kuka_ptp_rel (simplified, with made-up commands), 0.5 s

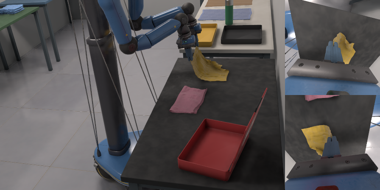R joints -46 7 101 -7 -99 -50, 391 70 133, 18 1 -98, -98 -9 -18, 1. L joints 13 -14 122 1 -97 -98, 373 279 131, 18 2 -98, 98 8 18, 2. Torso joints 786. Base. Camera 886 -1685 923, -37 80 -48, 93 36 -11

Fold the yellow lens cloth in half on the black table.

R: PTP_REL {A1 2.15, A2 6.54, A3 6.90, A4 -5.23, A5 -5.80, A6 -5.52}
R: GRIP(0.4)
L: PTP_REL {A1 -0.50, A2 8.54, A3 8.06, A4 1.31, A5 -7.97, A6 1.38}
L: GRIP(0.5)
